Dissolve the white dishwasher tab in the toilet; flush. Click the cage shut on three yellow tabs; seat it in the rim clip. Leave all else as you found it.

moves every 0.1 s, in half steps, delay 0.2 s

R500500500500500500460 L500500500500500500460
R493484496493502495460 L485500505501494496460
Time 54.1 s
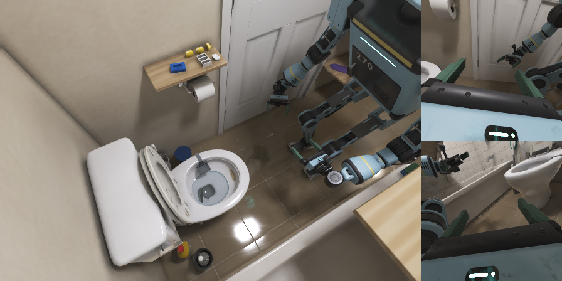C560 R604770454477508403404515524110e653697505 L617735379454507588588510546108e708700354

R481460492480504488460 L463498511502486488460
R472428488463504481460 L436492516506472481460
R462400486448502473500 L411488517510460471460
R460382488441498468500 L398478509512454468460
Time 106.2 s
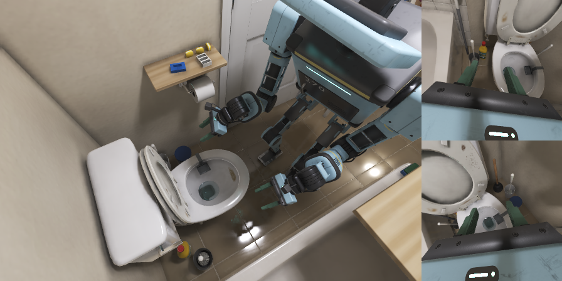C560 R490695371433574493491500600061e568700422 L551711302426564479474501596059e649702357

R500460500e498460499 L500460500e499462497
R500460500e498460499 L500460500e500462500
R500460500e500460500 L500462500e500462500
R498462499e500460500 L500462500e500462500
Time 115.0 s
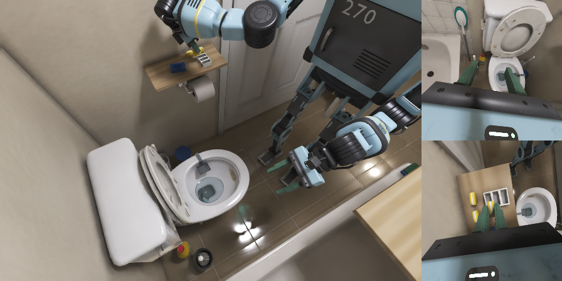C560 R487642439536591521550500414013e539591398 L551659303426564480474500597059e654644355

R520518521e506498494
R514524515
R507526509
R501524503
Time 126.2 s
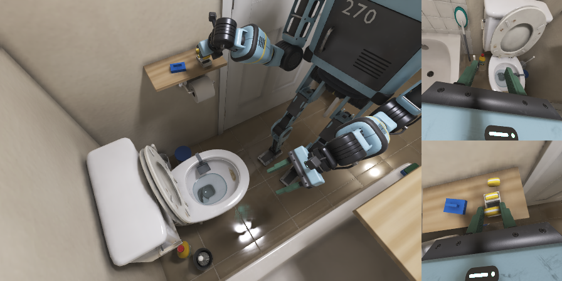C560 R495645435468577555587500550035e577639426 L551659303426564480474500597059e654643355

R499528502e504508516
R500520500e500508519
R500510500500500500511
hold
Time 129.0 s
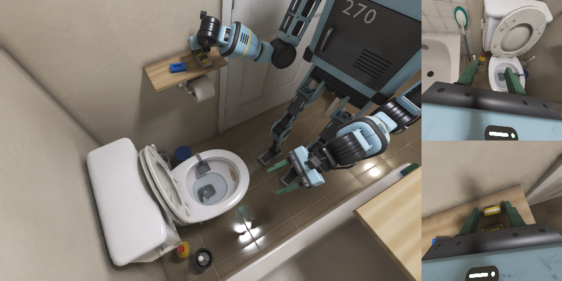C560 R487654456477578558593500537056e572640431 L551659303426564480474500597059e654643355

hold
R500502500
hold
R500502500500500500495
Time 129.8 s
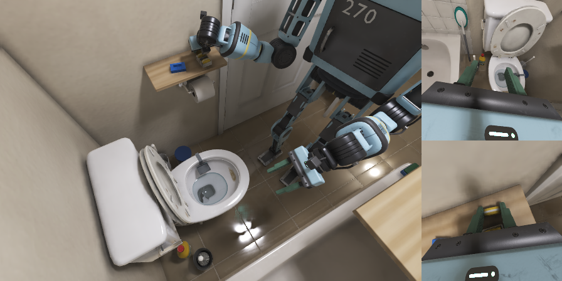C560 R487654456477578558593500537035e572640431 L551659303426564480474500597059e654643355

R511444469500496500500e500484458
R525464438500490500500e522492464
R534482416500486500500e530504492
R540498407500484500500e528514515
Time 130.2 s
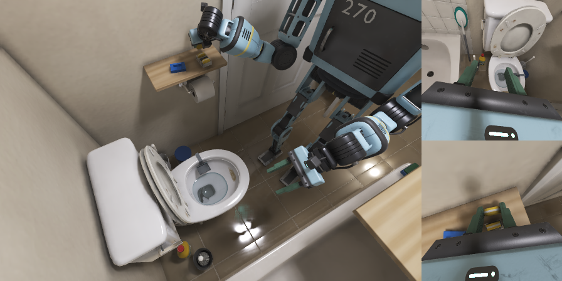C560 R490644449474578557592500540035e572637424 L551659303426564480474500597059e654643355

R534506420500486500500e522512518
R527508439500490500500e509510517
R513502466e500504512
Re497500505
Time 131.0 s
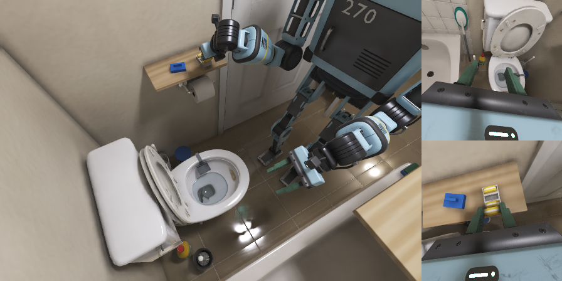C560 R498644431469578554587500550035e577640427 L551659303426564480474500597059e654643355

R488502521e501498491
R477506542500502500500e497498493
R475512546
R479516539502502501500
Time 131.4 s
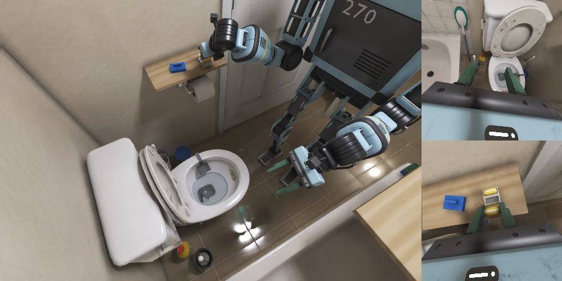C560 R495645435469578554587500549035e577640426 L551659303426564480474500597059e654644355

R488524523
R496528507
R500522500
R500512500500500500511
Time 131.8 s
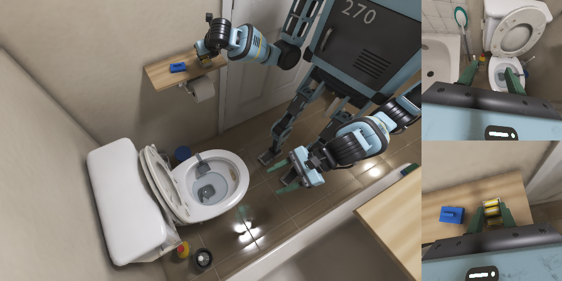C560 R492650441470578555588500548035e576640429 L551659303426564480474500597059e654644355

R500504500
hold
hold
hold
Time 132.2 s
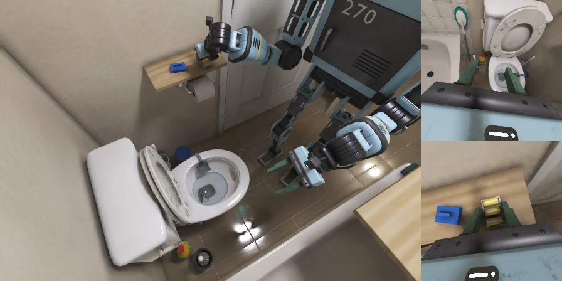C560 R492651441469578555588500548046e577641429 L551659303426564480474500597059e654644355

hold
hold
hold
hold
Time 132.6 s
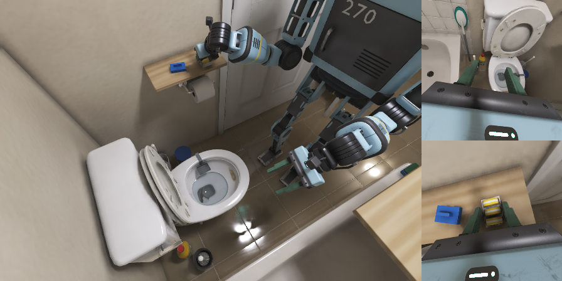C560 R492651441469578555588500548046e577641429 L551659303426564480474500597059e654644355

hold
hold
hold
R497474498500496500492
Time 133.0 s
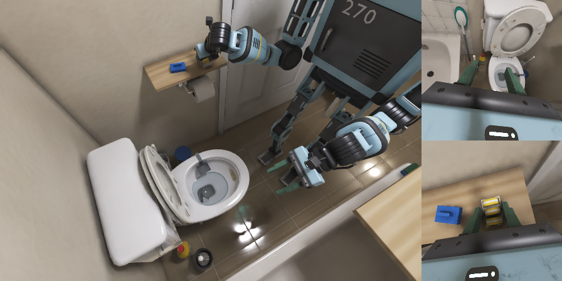C560 R492651441469578555588500548046e577641429 L551659303426564480474500597059e654644355

R493450496500490500500e486492485
R480458490500474500500e496492484
R468482483502456501500
R460492478501444503500
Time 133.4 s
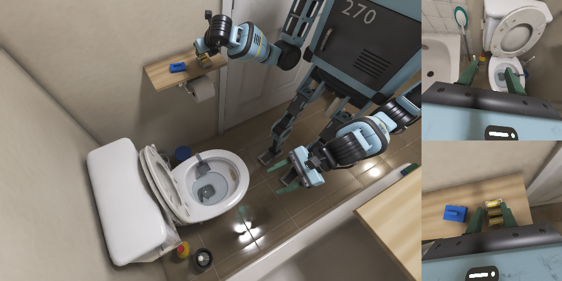C560 R489643439462578550580500560038e576639427 L551659303426564480474500597059e654644355

R457496474502438501500
R456496471502436501500e492512544
R456496471501436503500e488512551
R462496475501440503500e489508538
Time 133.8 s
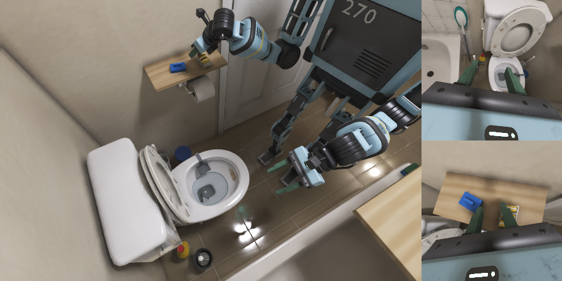C560 R480642433442577529544500590038e575641434 L551659303426564480474500597059e654643355

R467496478499446502500e493502512
R475496480500458500500e496496491
R482496487502472501500e499494483
R492500493500486500500e503498488
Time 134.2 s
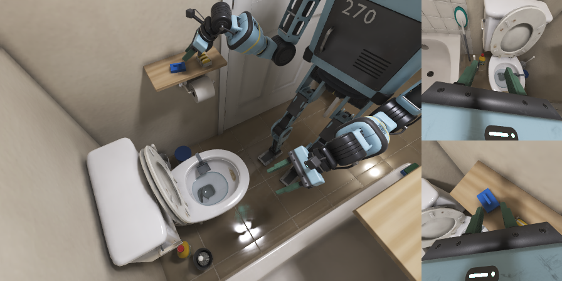C560 R474641429436576508512500599038e573642437 L551659303426564480474500597059e654644355

R498502499500496500500
hold
hold
R486516501
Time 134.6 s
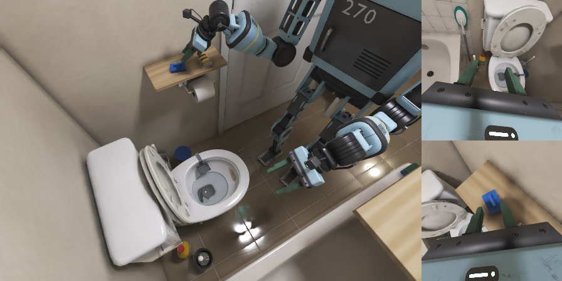C560 R473641428435576504506500600038e573642436 L551659303426564480474500597059e654644355

R471532501
R468536502
R471532501
R474530501
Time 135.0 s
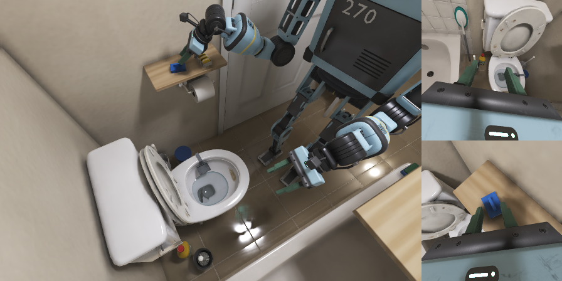C560 R468647428435576504506500600038e572641437 L551659303426564480474500597059e654644355

R478524501
R488514500
hold
hold
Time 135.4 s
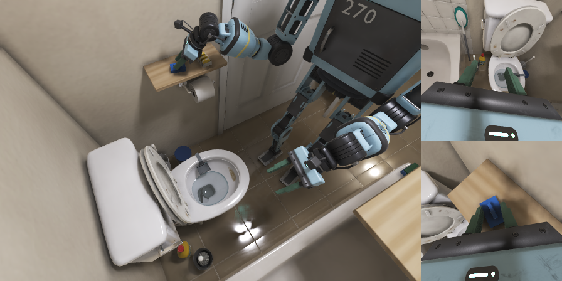C560 R463652429435576504506500600038e570641437 L551659303426564480474500597059e654644355

R502500501500500500462
R500502500
hold
hold
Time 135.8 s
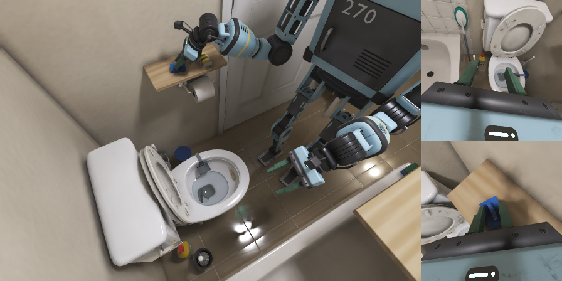C560 R463652429435576504506500600008e570641437 L551659303426564480474500597059e654643355

hold
hold
hold
R499500502
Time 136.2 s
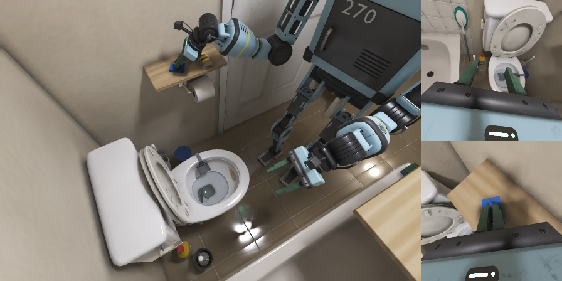C560 R463652428435576504506500600007e570641437 L551659303426564480474500597059e654644355

hold
hold
hold
R500470500e493492473
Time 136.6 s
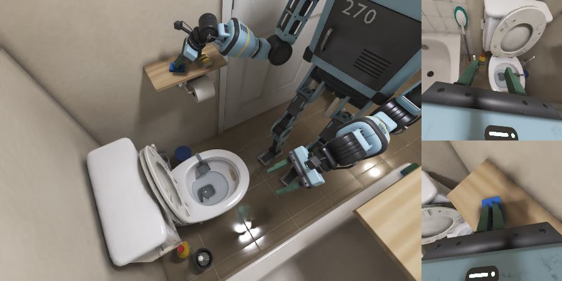C560 R463652429435576504506500600007e570641437 L551659303426564480474500597059e654644355

R502442501500504500500e486484457
R512442503500518500500
R526460504500532500500
R534482506500542500500e515494467
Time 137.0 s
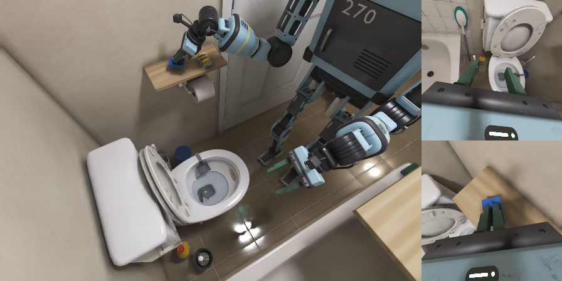C560 R465642429435576509515500599007e568639430 L551659302426564480474500597059e653643355

R538494507500544500500e518496474
R531500507500538500500e518496478
R521500503500528500500
R511502502500514500500
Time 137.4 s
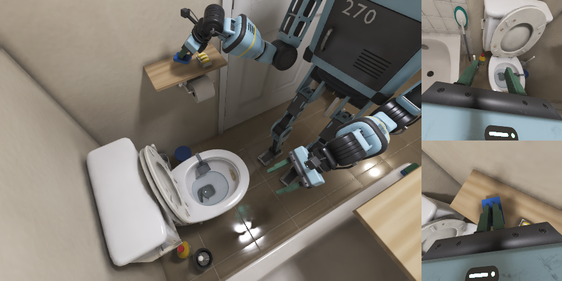C560 R472640430440576526540500591007e572637424 L551659303426564480474500597059e654644355

hold
hold
hold
Re497504510
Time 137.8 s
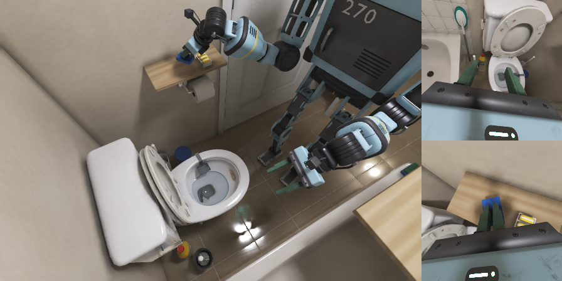C560 R473641431442576530546500589007e573637423 L551659303426564480474500597059e654643355

Re490508524
Re487510534
R503500502500502500500e489508531
R520500502500512500500e503504511
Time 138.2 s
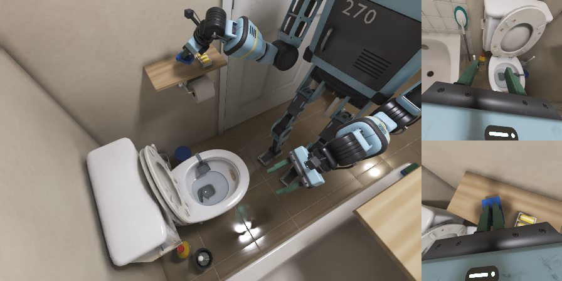C560 R473641430442576530546500589007e571638427 L551659303426564480474500597059e654644355

R537502504500526500500e516500489
R556502504500540500500e528496473
R570504505500550500500e526498480
R573502507500550500500e514504499
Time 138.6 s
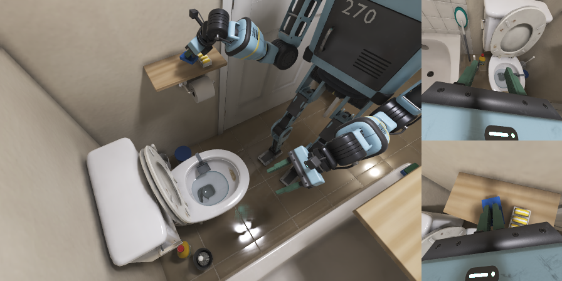C560 R483641431450576542565501576007e574639426 L551659303426564480474500597059e654643355

R566504507501546498500e510504503
R552504506499538497500e503502502
R534500502498526499500e503498499
R518502501e504500498
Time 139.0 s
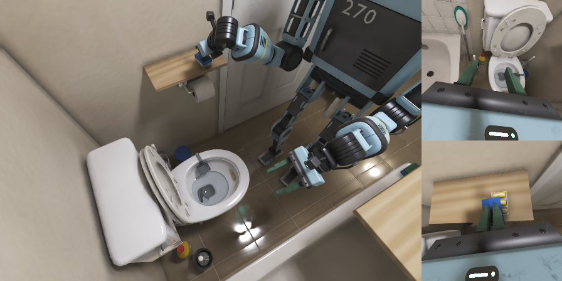C560 R496642432466576555585501552007e577639426 L551658303426564480474500597059e654643355

hold
hold
hold
R489502519
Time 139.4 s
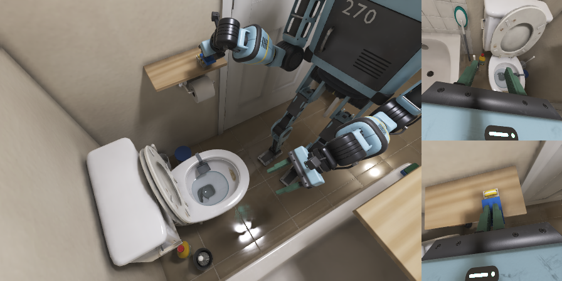C560 R497642432467576556587500550007e577639426 L551659303426564480474500597059e654644355

R477504538e491500507
R476510539e498498496
R482514529502500501500e501500498
R492520516
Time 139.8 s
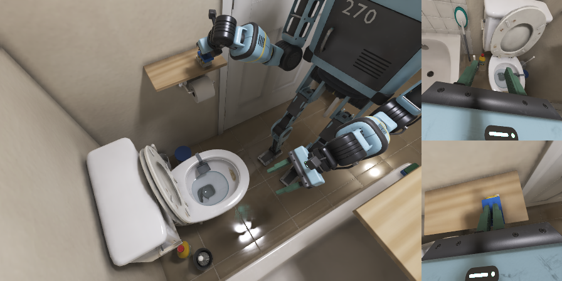C560 R493643439467576556587500550007e576639426 L551659303426564480474500597059e654643355

R499524506500500500500
R500524500498500499500
R500524500497500498500
R500530500495500497500e503504511
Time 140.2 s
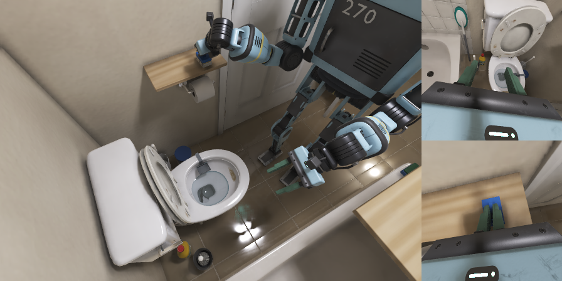C560 R492647441467576556587500550007e578640427 L551659303426564480474500597059e654644355

R500540500e503508518
R500548500494500494500e507508516
R499556502491500492500
R499558502
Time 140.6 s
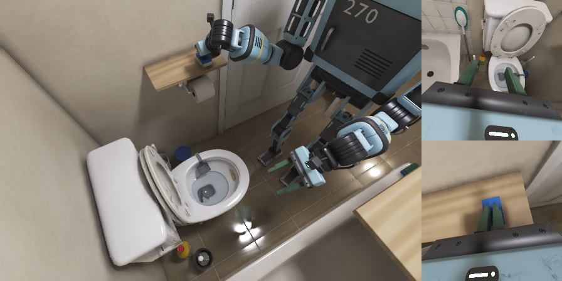C560 R492647441466575556587502549007e577640429 L552659303426564480474500597059e654643355

hold
hold
R492506502500500500500 L493502500
hold
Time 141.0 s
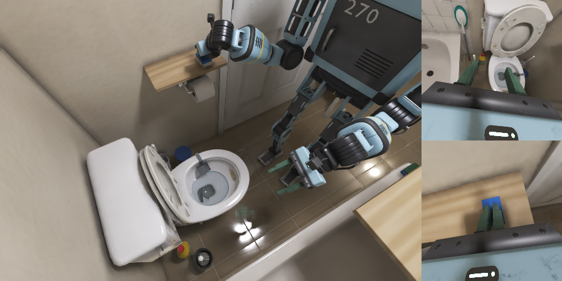C560 R492647441466575557587502549007e577640429 L552659303426564480474500597059e654643355

R492506502 L494494499500500500500
hold
hold
L499502502
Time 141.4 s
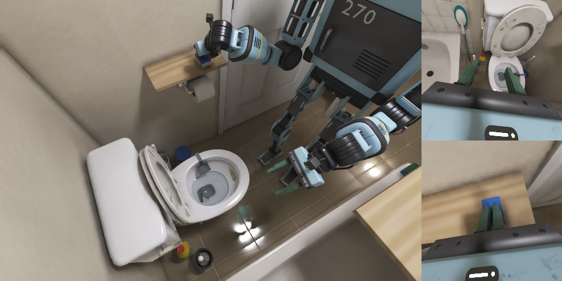C560 R491647441466575557587502549007e577640428 L552659303426564480474500597059e654644355

hold
hold
hold
hold
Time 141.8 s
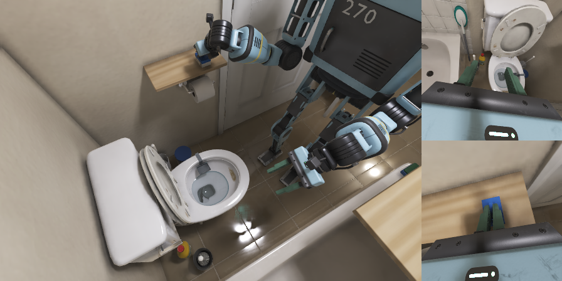C560 R491647441466575557587502549007e577640429 L552659303426564480474500597059e654644355

hold
R503480499499500497500
R509458493500498496500
R521454473
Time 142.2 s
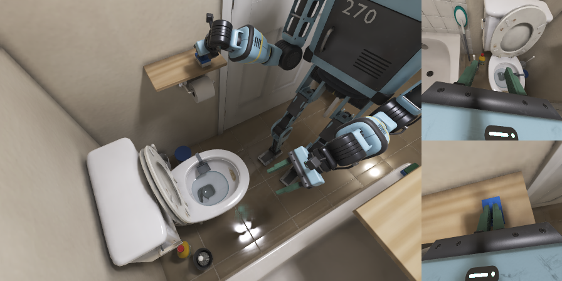C560 R491646441467575557587502549007e576640428 L552659303426564480474500597059e654644355

R532468451499500497500e500492484
R530482446e502496492
R525494454e504498498
R515502474e502500501
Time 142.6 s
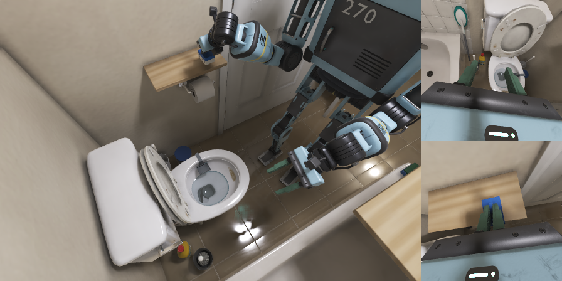C560 R497638431467576556587500550007e576638425 L551659303426564480474500597059e654643355

hold
R500502500
hold
hold
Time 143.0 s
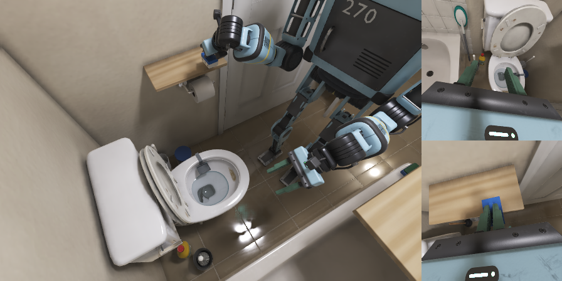C560 R499638429468576556587500550007e576638425 L551659303426564480474500597059e654643355

hold
R491500483500488500500
R482500464500472500500
R473500444500458500500
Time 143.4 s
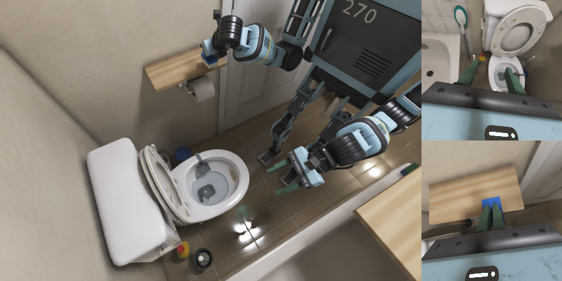C560 R498638428466576555585500553007e576638425 L551659303426564480474500597059e654643355

R466502428500448500500
R465510414500440500500e498504511
R470522407499438502500e500506516
R482542410499444502500
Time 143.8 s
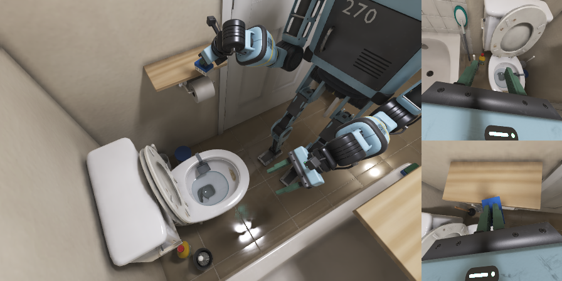C560 R490640410446576536555500583007e576638425 L551659303426564480474500597059e654643355

R493562414500452500500
R505574419500460500500e510514530
R510582425497464501500e501514540
R513588428498466499500e504510533
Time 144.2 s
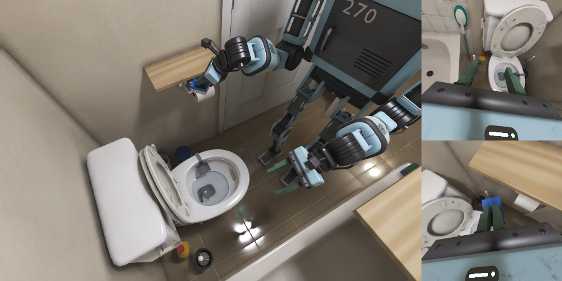C560 R489651394437576518527500596007e578640429 L552659303426564480474500597059e654643355

R515586429500468500500e506506518
R516588428500468500500e504504509
R516588428498468499500e503502502
R514584427497468501500e503498490
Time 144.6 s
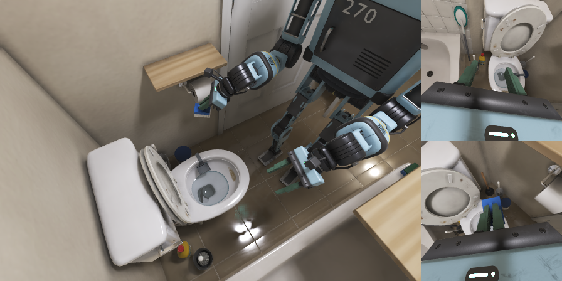C560 R492672376435576500500500600007e579642433 L552660303426564480474500597059e654643355

R516584428499468502500
R516584428500468500500
R517586426498468499500
R516584428498468499500
